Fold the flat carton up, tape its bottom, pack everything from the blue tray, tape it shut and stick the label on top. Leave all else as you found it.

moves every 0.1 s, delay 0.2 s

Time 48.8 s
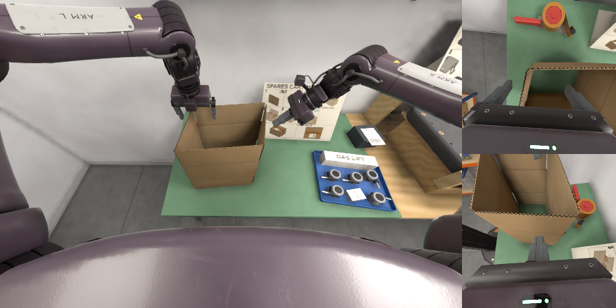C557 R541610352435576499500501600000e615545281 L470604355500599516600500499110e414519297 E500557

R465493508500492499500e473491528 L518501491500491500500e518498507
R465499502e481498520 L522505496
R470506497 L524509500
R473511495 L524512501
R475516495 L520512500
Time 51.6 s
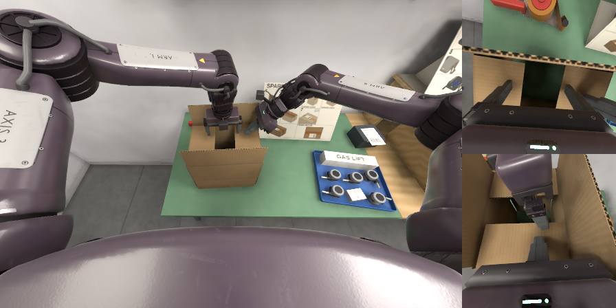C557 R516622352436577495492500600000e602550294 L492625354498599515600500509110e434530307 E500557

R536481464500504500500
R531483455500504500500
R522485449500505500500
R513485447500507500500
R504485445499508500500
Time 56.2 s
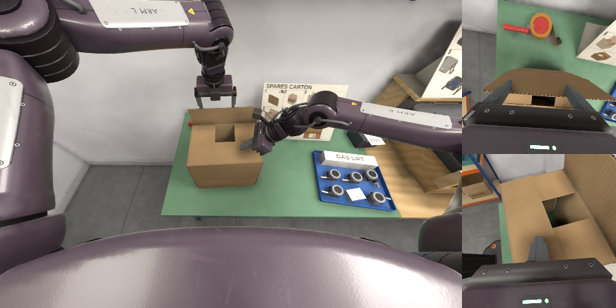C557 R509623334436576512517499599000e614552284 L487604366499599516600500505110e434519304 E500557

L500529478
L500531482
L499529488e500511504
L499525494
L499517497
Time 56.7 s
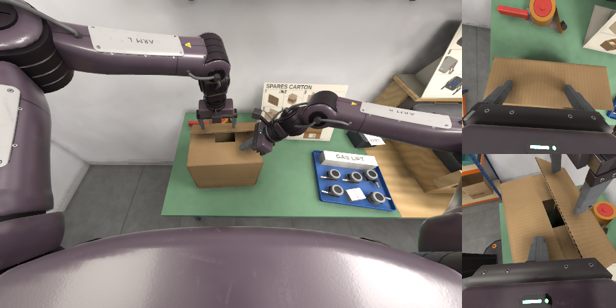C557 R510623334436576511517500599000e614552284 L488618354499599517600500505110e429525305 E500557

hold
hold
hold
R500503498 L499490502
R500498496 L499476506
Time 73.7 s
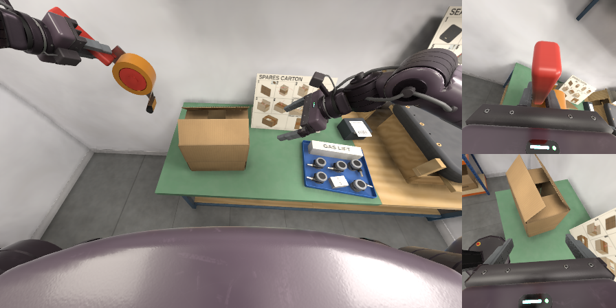C557 R543596340443576531531485594109e628546257 L411556370530557576588453500022e371541249 E500557

hold
hold
R488499502
R473498506
R459497511
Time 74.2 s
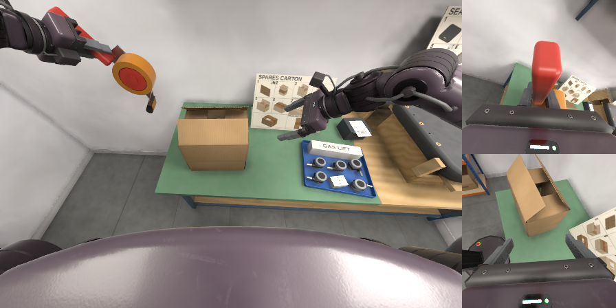C557 R543596340443576531531485594109e628546257 L411556370530557576588453500022e371541249 E500557

R449496515
R443496516e469492550
R441496516e463490549
R441496516e459492546
R441495516e454495543
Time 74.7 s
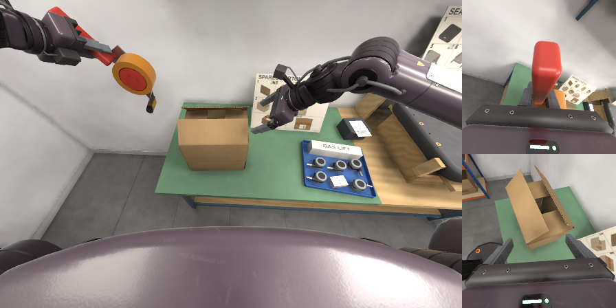C557 R519595347443576531531485594109e618543278 L411556370530557576588453500022e370541249 E500557

R442495516e451495538
R442496516501499500500e448495533
R442496517e445495528
R445498516e446497522
R458511512e457505515
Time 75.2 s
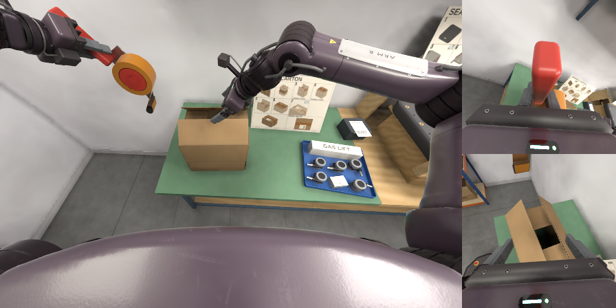C557 R486593357443576531530485594109e592539300 L411556370530557576588453500022e371541249 E500557

R474524507e470513510
R490531503e487517505
R501532500501501501500e495518503
R504529498502503504500e503519501
R502525498502505506500e507522500
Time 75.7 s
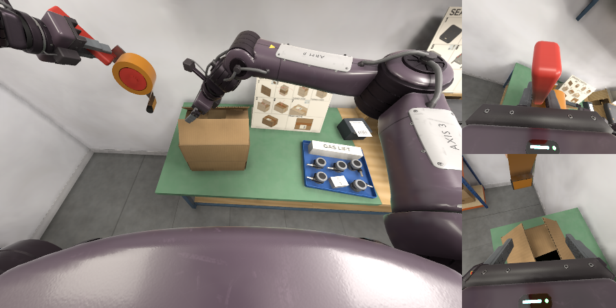C557 R465602363443576531530485594109e573542308 L411556370530557576588453500022e372541249 E500557

R501523497502509507500e509526498
R501520496502513509500e509525497
R502519496501515511500
R502518497500516512500
R502515497501517511500
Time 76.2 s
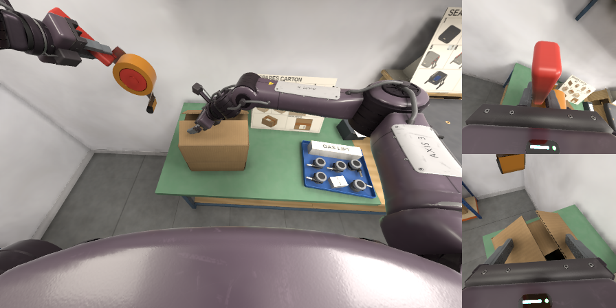C557 R465615362439568541544486588109e577554307 L411556370530557576588453500022e371541249 E500557

R502514496502516509500
R502514496501512506500
R503513497501508504500
R503512498501507502500
R503512498501506501500
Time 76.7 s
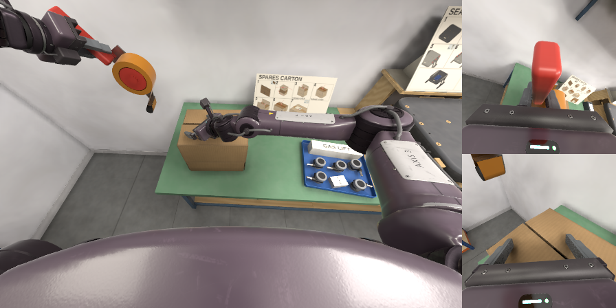C557 R465621361441555560569495572109e581566305 L411555370530557576588453500022e371541249 E500557

R503512498500504499500e494503501
hold
R503511499
hold
L503498500
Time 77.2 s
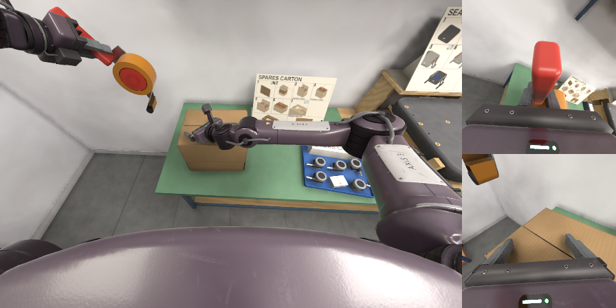C557 R465622362444550566576498565109e580569305 L411556371530557576588453500022e371541250 E500557

L515498501500500500500
L530498503500500502500
L545499507500500503500
L557499509500500504500
L563499509500500504500
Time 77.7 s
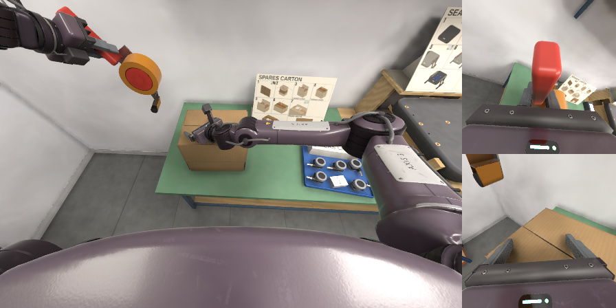C557 R465622362444550566576499565109e580569305 L417556372529558576589455500022e372539253 E500557

L564499509500500504500e523474538
L564499508501501504500e529472539
L563498507501501505500
L564500504500500505500
L564500502500500506500
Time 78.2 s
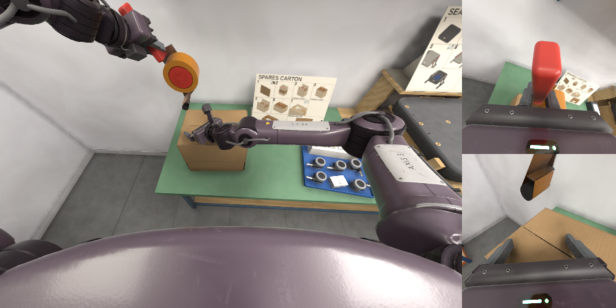C557 R465622361444550566576499565109e580569304 L450556377524560577593463500022e382527271 E500557

L565500501500500506500e554476535
L564500499500500506500e559477530
L564499498500500507500e563482526
L564499498500501507500e567487522
L564501499500501506500e570491516
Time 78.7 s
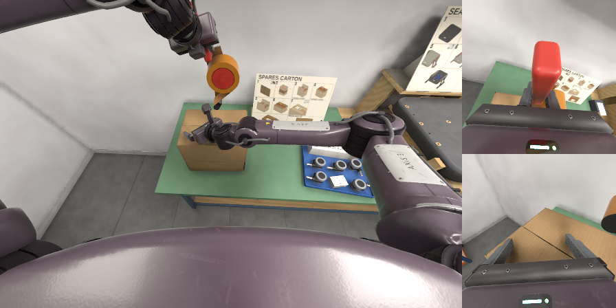C557 R464622361444550566576499565109e579569304 L485557379515562577597476500022e409513291 E500557

L563502499500500506500
L562503497501500507500
L560509495500501506500
L546526490500501505500
L529543485501500504500
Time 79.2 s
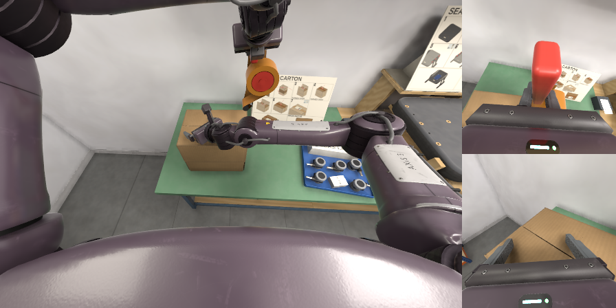C557 R464622361444550566576499565109e579569304 L521559378506564577599490500022e448509298 E500557

L509552483
L495552483
L491542486e498514508
L494529489e502509504
L498514493
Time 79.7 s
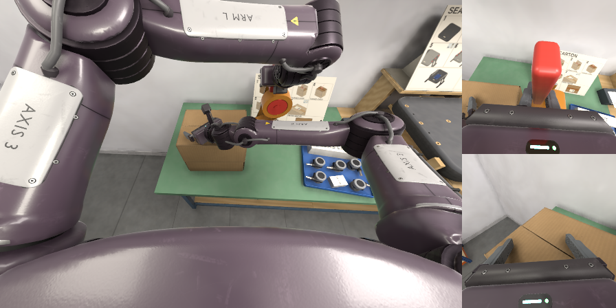C557 R464622361444550566576499565109e578569305 L535582371502563577600496500022e463519301 E500557

hold
hold
hold
hold
L498498499500500500500
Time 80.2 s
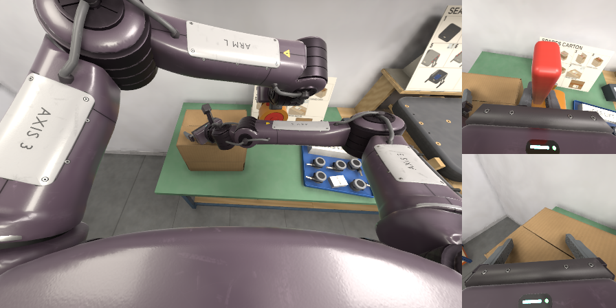C557 R464622361444550566576499565109e578569304 L534590368503564577600496500022e464521302 E500557

L490498499
L475498499
L472498500
L484498500
hold
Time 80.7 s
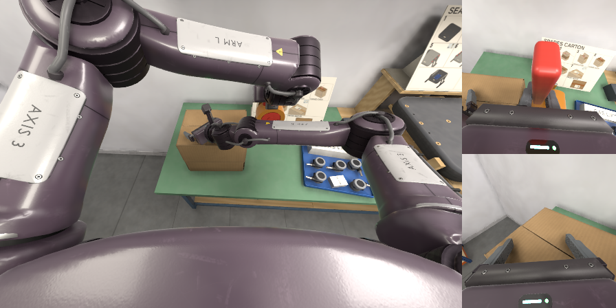C557 R464622361444550566576499565109e578569304 L529590368502564577600497500022e459520302 E500557

hold
hold
L497499499
L496499499500500502500
L496495499
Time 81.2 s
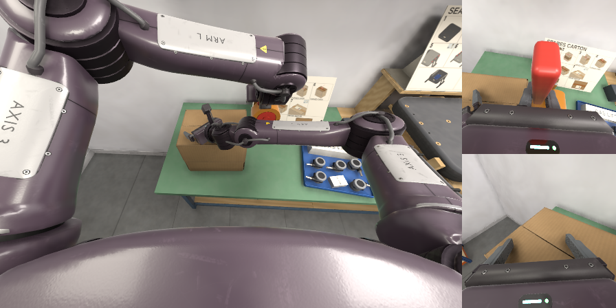C557 R464622361444550566576499565109e578569304 L526590368504564577600495500022e455519303 E500557

L496487499
L496482500
L496480500
L496481499
L494481499501499501500
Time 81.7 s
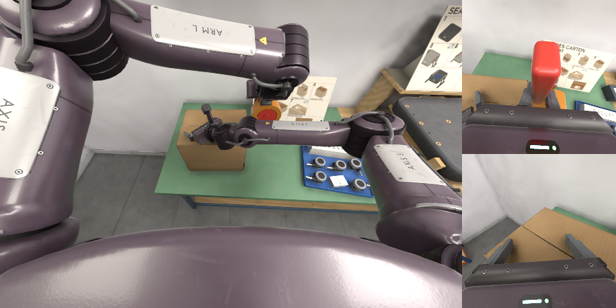C557 R464622361444550566576499565109e578569304 L526585368504564576600494499022e454517302 E500557

R501510499500499496460 L493484500500499500500
R501510498500499496460 L493489500500500500500
R501510498500499496460 L494492500500500499500
R501510498 L492493499501500497500
R501510496499500495460 L488495499501500496500
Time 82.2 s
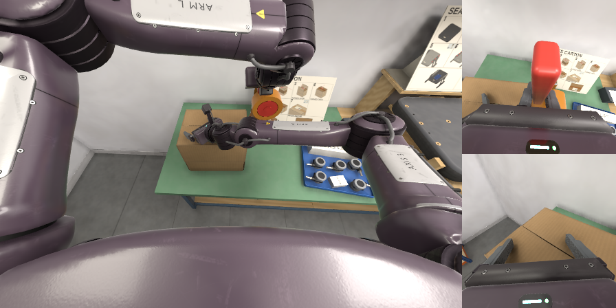C557 R464622361443550566575499566109e579569304 L525577368505564576600493500022e451514301 E500557

R501510493499500495460 L484497499500500495500
R501511491500500496460 L473499499499500493500
R501511491500500496460 L459501499500500489500e444505497
R500511491500499496460 L446504500500500486500e428511491
R500511492500499495460 L437506500499500484500e418520481
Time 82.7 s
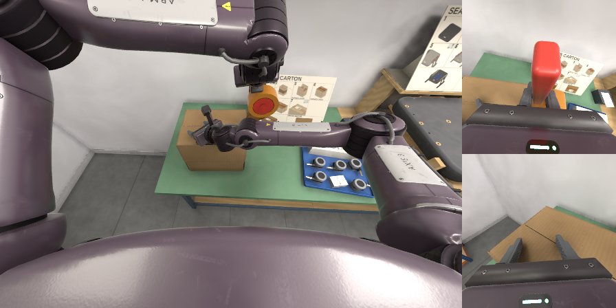C557 R464622359444550566576499565069e579570304 L517575368511563577599483499022e438514301 E500557

R501511492499500495460 L434509500499500483500e416528470
R502511491499500496469 L433511500500500484500e421535459
R503511491 L433512499500500485500e430539450
R503512491 L432514499499500485500e442541443
R503512493 L432516500499500485500e454538438
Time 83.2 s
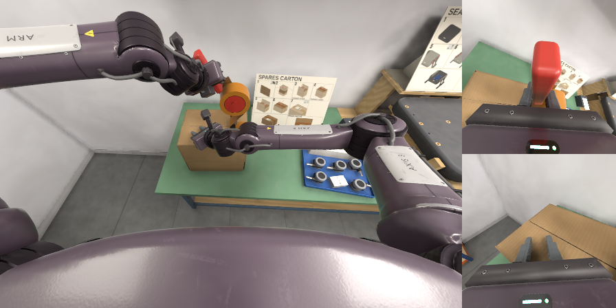C557 R465622355444550566576498565029e581570304 L485577369531556577588452499022e395526287 E500557

L432517501500500486500e469533443
L433517501500499487500e480526449
R503511499 L435517501500499488500e487520457
L440516501500499490500
L446513501500499493500
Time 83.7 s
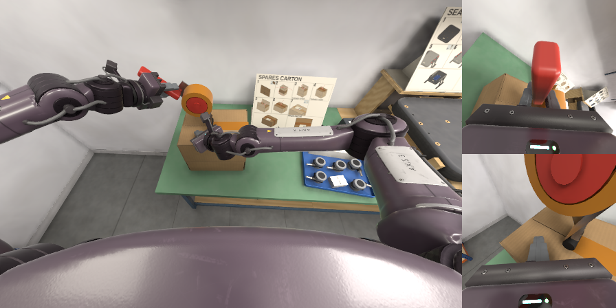C557 R465622353444550567576497565000e581570304 L448584369548544576568427500022e371546255 E500557

L458510500500500497500
L479506500500500500500
L496503501
hold
hold
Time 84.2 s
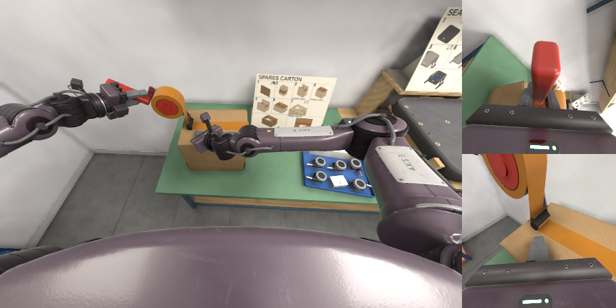C557 R465622353444550567576497565000e582570304 L423590369554535577555417499022e369551242 E500557

L489502500
L478502499
L477502500
L484502500499499503500
L489502500
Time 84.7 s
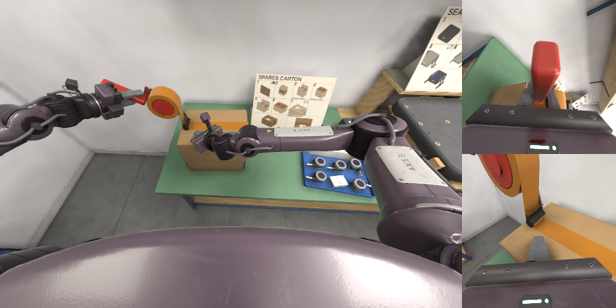C557 R465622353444550567576497565000e581570304 L418590369554535577555417499022e369551241 E500557

L492502500
L494504500
L498504501
L501504501
L503507499501500498500
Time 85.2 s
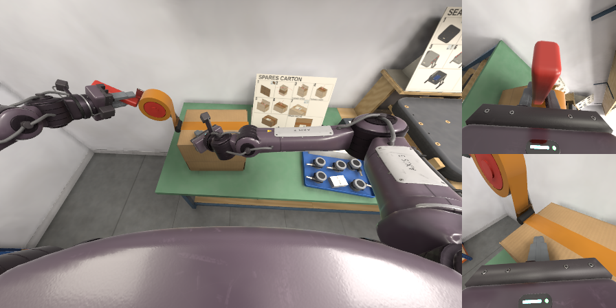C557 R465622353444550567576497565000e581570304 L411592368552538577558419501022e369551239 E500557

L505508499
L506508499
L506510499
L506512499
L505512499
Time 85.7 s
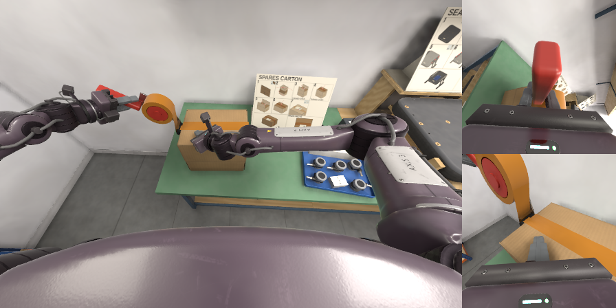C557 R465622353444550567576497565000e582570304 L412597369551538577559419500022e369551240 E500557

L506509499500501498500
L513497500500500504500
L522485500500500512500
L528479499500501515500
L527481499500500514500
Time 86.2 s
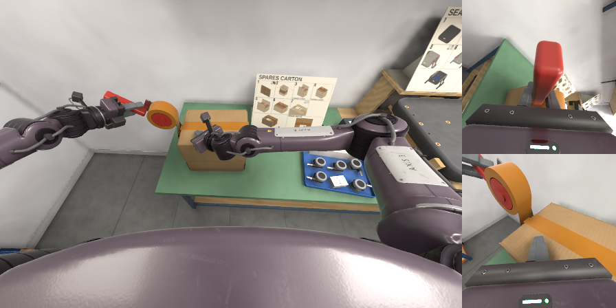C557 R465622353444550567576497565000e582570304 L415602369550540577563422500023e370551242 E500557

L518489499500500508500
hold
hold
L502497500
R504510497 L502496500
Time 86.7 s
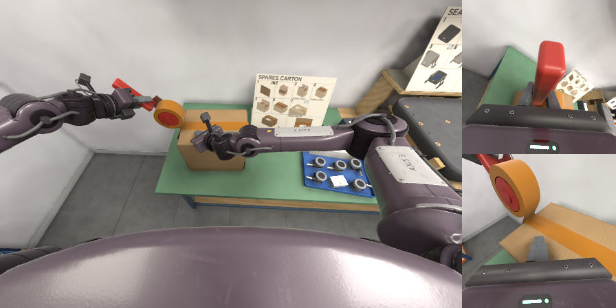C557 R465622353444550567576497565000e581570304 L423596369539551577579439500023e369550245 E500557

R509499494 L498493500500500498500
R515487491498498497540 L493491499500500499500
R528473489499494498540e530481491 L487488498500500501500
R542468486499490498540e546474482 L484483497500500502500
R553474487498486498540e555473471 L484476497501500503500
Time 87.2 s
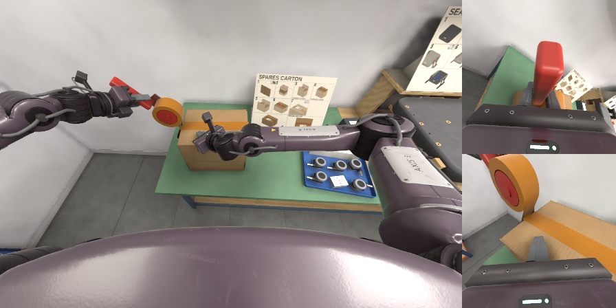C557 R468620350445552565575497566000e585569302 L422594368540551577578438500022e370550243 E500557

R560482489498483498540 L486471498501500503500
R562485490498481497540 L489468499500499503500
R562485490497481497532 L493466500500499503500
R561486490497481497500 L496464500500500503500
R561486490498481497500e524485461 L497464499501500503500
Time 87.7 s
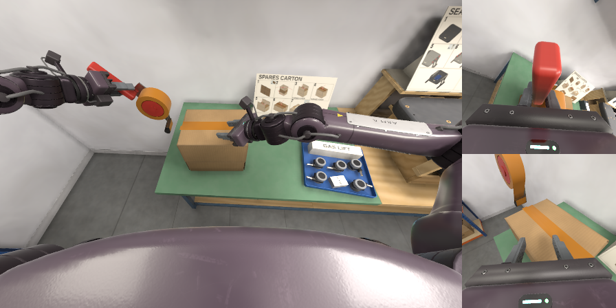C557 R496608344432556547554496584062e614556284 L413581368536553577583444500022e369549241 E500557

R563485490498481498500e517486466 L498466499501500503500
R563485489497481498500 L499468499500500503500
R561486490497482497500 L500472499500500502500e503489510
R556486492498483498500 L500477499501499502500e503489507
R544489493498486499500 L499482499
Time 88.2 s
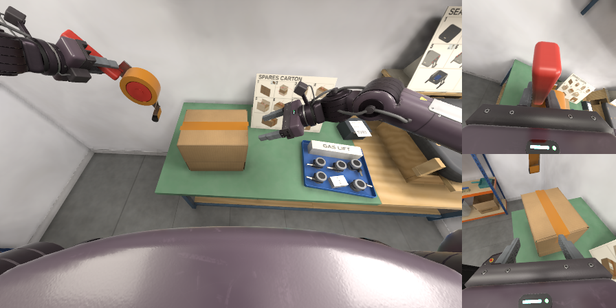C557 R530600339423562518521498598080e627549262 L411563368532556576587450500022e370546246 E500557

R531492494499491499500 L499487498500500500500
R516495496500495499500 L500492498
hold
hold
hold
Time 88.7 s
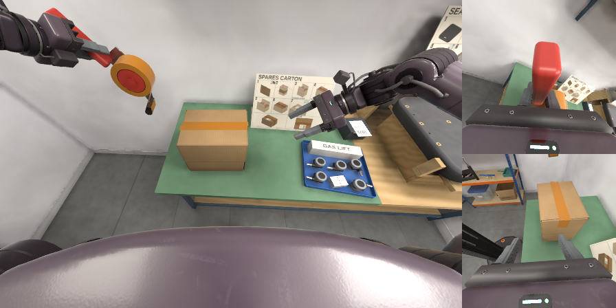C557 R550595336423564501501500600080e627546260 L410555368530557577588453500022e370542247 E500557

B500501499
B502505493
L500498498 B507512482
B512521468
B517529456
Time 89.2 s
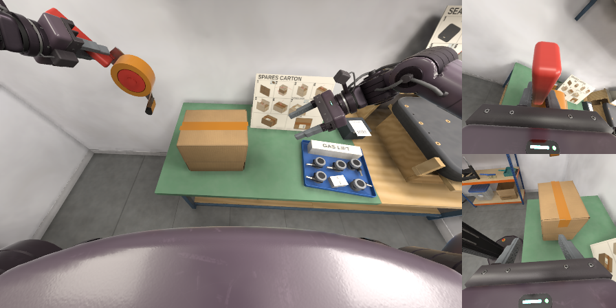C557 R550595336423564500500500600080e626546261 L410555368530557577588453500022e369542248 E500557

B521536446
B524541438
B527544431
B528546427
B529547427
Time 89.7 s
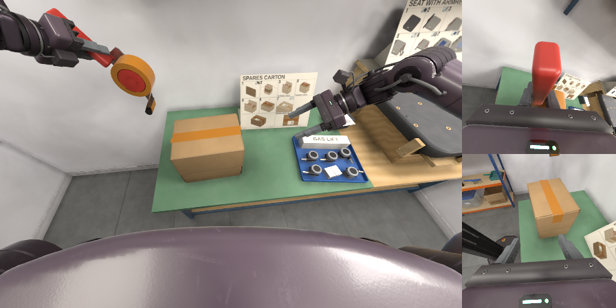C557 R550595336423564500500500600080e627546261 L410556369530557577588453500022e370542248 E500557

B528546428
B527543432
B524539438
L503497497501500500500 B521535446
B516528456
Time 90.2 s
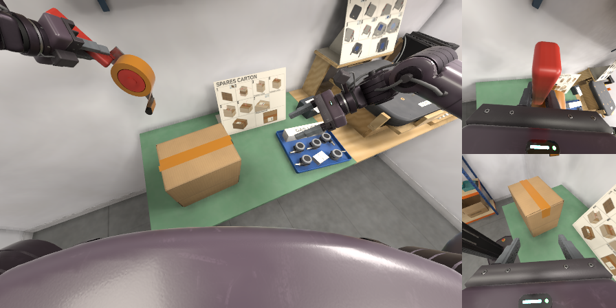C557 R551595336423564500500500600080e627546261 L410556368530557577588452500022e371542247 E500557

B511520469
B506512482
hold
hold
R502499498
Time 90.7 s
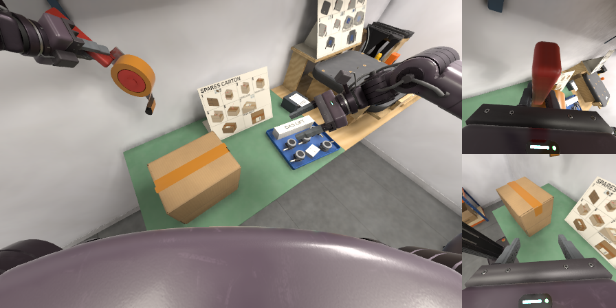C557 R551595335423564500500500600080e628546259 L411556368530556577588453500022e371543246 E500557

hold
hold
hold
hold
hold
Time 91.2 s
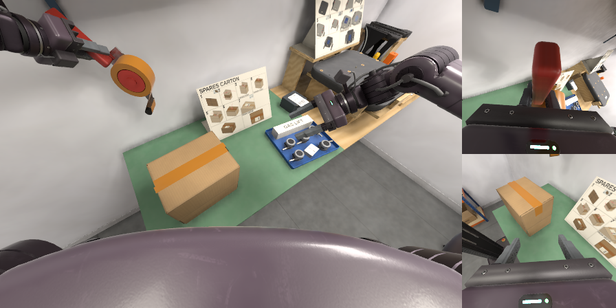C557 R551595336423564500500500600080e627546261 L410555368530556577588453500022e370543247 E500557

R501499498500500500500
hold
L500502498499499498500
L497513497495495494500
L493525495491490489500
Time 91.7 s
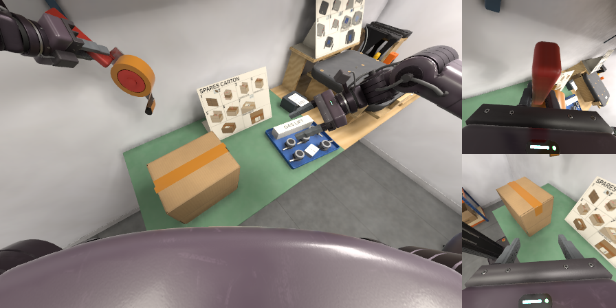C557 R551595336423564500500500600080e627546261 L410555368530556577588453500022e370543247 E500557

L490535493487486485500
L489542491484483482500
L489544491482481480500
L489543491481480480500
L490542491481480480500
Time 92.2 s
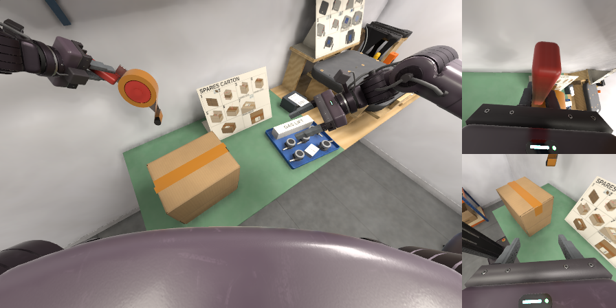C557 R551595336423564500500500600080e627546261 L406572366528565571573438528022e369545246 E500557

L491541491481480479500
L492539491481480479500
L491539492482480479500
L491539492482480479500
L491539491481481479500e504499514
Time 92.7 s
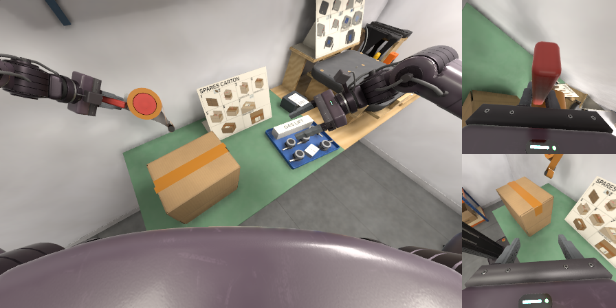C557 R551595336423564500500500600080e627546261 L400596362531577555527437573022e370546249 E500557

L492539491481481479500e504500516
L492541492482480480500e504503516
L491545491482480480500
L492547493483481481500
L498553496486485484500
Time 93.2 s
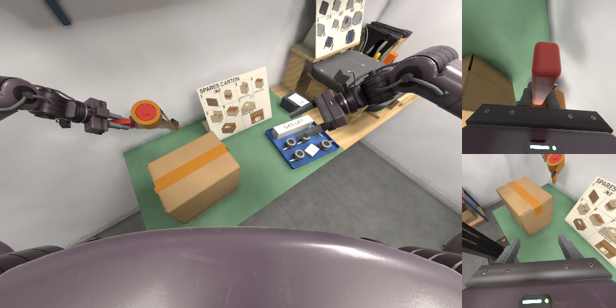C557 R551595336423564500500500600080e627546261 L395620358543581540474468591022e371548255 E500557

L504558500491490488500
L509560504495494493500
L513557506
L514550506
L512542505501500500500
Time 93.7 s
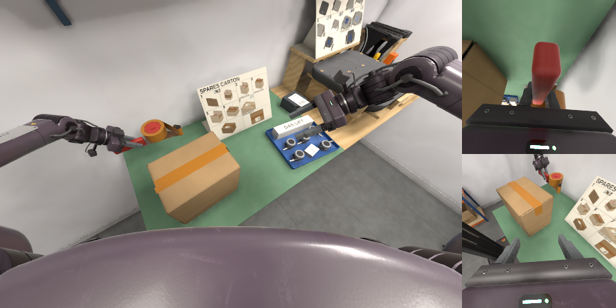C557 R551595336423564500500500600080e627546261 L395652358555577533447501585022e377558268 E500557

L508531503
L504524501
L501519500
L501515500
L501508500
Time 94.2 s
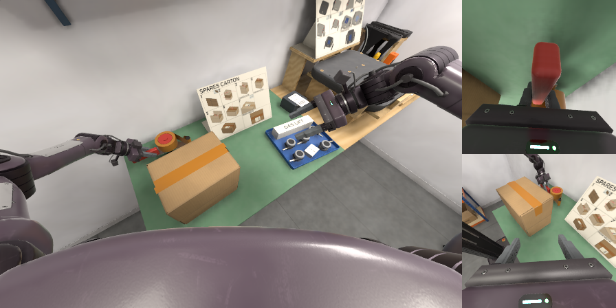C557 R551595336423564500500500600080e627546260 L399675360554577533447501585022e385572277 E500557

L501503499502500500538
hold
L500500498
hold
hold
